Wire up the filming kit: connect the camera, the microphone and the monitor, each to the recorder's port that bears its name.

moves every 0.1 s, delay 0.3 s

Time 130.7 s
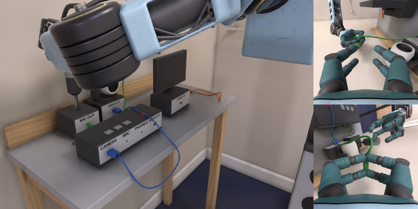C523 R473539473446545429460412474000t519494609i519507610m481505607r481495607e579515518 L467538450538526589484596478036t518526631i519474631m481474631r481526631e486516336

hold
Ri500483485r500512490
R502500501500501501500t500510492i500485486m500489491r500511491
hold
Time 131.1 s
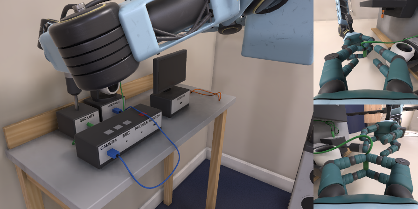C523 R465541460442528424482404478000t519494609i519507610m481505607r481495607e574524510 L466538450538526589484596478036t518526631i519474631m481474631r481526631e486516336

hold
B499501500
B495508500
B487519500
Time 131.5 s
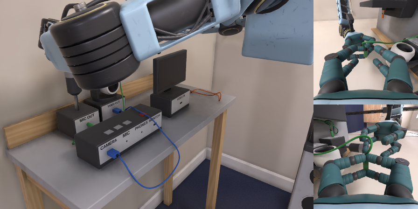C523 R465541460441527424483404478000t519494609i519507610m481505607r481495607e574525509 L467538450538526589484596478036t518526631i519474631m481474631r481526631e486516336

L501498496 B478531500
B473539500
B471542500
B474539500
